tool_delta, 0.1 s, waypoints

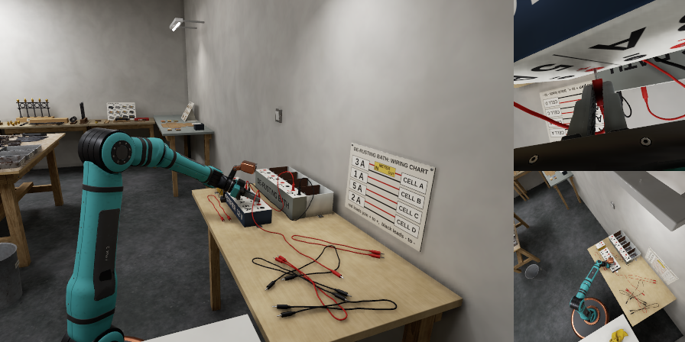R 6 520 1318, 90 44 1, -1 -1 100, 10. Camera 619, 0 28 96, 100 -1 0

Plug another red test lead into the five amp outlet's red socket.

R511500505500499499490
